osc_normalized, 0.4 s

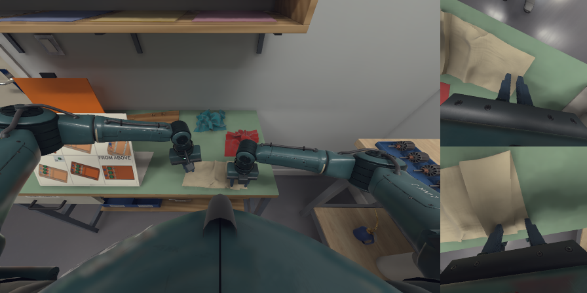R 404 -78 14, 0 3 -100, -2 -100 -3, 47. L 451 128 53, 1 1 -100, -16 99 0, 13. Base. Head 0 48. Camera 108 0 575, 67 0 -74, 0 -100 0

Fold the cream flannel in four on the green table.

[0.001, 0.001, -0.002, 0.009, 0.000, -0.001, 0.30, 0.000, 0.000, 0.000, 0.000, 0.000, 0.000, 0.77, 0.000, 0.000, 0.000, 0.000, 0.000]
